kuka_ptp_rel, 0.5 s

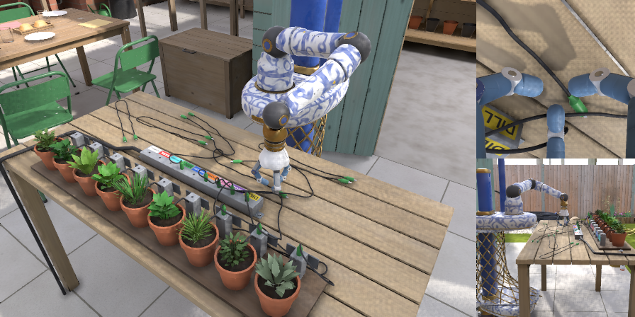R joints -80 77 -70 105 -98 -69 54, 447 245 18, 0 1 -100, -25 97 1, 27, tips 0 -22 132, 19 11 133, -18 11 133. Torso joints 562. Base. Camera 1183 677 736, -64 -49 -58, -60 80 -1

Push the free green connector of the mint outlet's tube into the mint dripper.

PTP_REL {A1 0.35, A2 1.97, A3 1.63, A4 -2.96, A5 1.20, A6 0.87, A7 2.24}
GRIP(27.7)
